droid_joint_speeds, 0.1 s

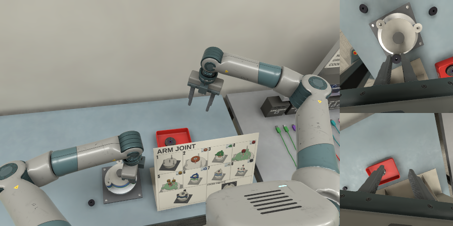R joints 89 38 -89 95 -91 90 -87, 646 -220 228, 0 0 -100, -59 -80 0, 68. L joints 66 34 -82 127 -110 97 159, 445 114 119, 0 0 -100, 92 -38 0, 25. Torso joints 800. Base. Camera 59 170 1079, 54 -24 -80, -29 -95 9

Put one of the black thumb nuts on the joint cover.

[0.00, 0.00, 0.00, 0.00, 0.00, 0.00, 0.00, 0.47, -0.04, 0.00, -0.03, -0.03, -0.06, -0.03, -0.02, 1.00, 0.000, 0.000, 0.000, 0.00]
